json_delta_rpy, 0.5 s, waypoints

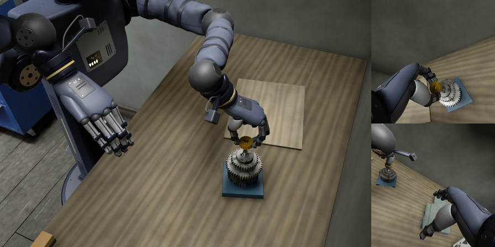R 462 -276 1149, 0 0 -100, 100 0 0, 96, tips 15 -12 123, 21 106 124, 4 106 125, -13 107 122, -28 104 102. L 640 -2 973, 0 0 -100, -84 -54 0, 27, tips 15 -24 124, 25 -66 125, 7 -66 125, -10 -42 56, -22 -42 51. Base. Camera 917 -568 1683, -45 53 -72, 80 60 -5

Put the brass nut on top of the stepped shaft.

{"right": {"position": {"x": -0.2, "y": 0.7, "z": 0.5}}, "left": {"position": {"x": 0.3, "y": -3.0, "z": -9.1}, "rotation": {"roll": 0.0, "pitch": -0.2, "yaw": 0.3}, "grip": 0.13, "thumb": {"thumb_x": 2.7, "thumb_y": -25.5, "thumb_z": -7.7}, "index": {"index_x": -2.4, "index_y": 12.2, "index_z": -3.8}, "middle": {"middle_x": -0.8, "middle_y": 11.3, "middle_z": -4.6}, "ring": {"ring_x": -0.2, "ring_y": -0.2, "ring_z": -0.2}, "little": {"little_x": 0.4, "little_y": 0.0, "little_z": -0.1}}, "base": {"forward": 0.1, "left": 0.0, "turn_left": 0.0}}
